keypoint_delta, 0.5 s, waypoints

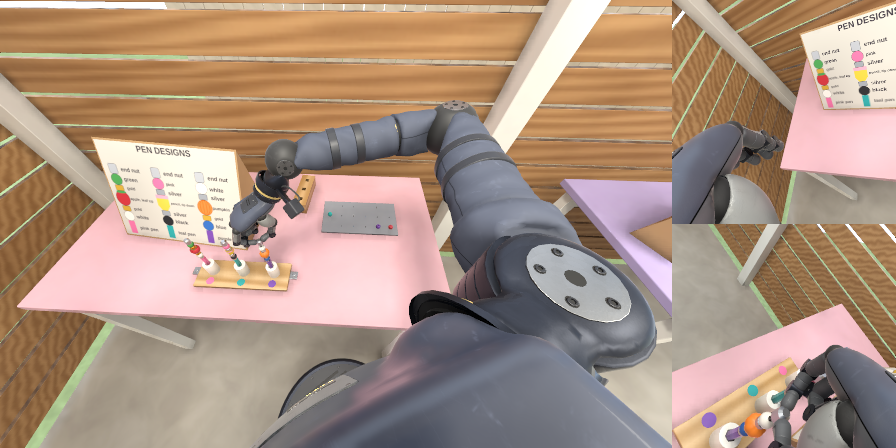R -185 450 298, 0 100 0, -91 0 -41, 2, tips 17 34 106, 18 57 108, 7 45 63, -10 42 56, -22 42 51. L -514 179 53, 0 100 0, 56 0 -83, 96, tips 15 12 123, 21 -106 124, 4 -106 125, -13 -107 122, -28 -104 102. Base. Head -34 52. Camera 621, 0 79 62, 100 0 0

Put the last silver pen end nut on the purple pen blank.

R499508500497499498505499502t501506498i501494497m500499501r500500500l500500500 L500500500 B500500500
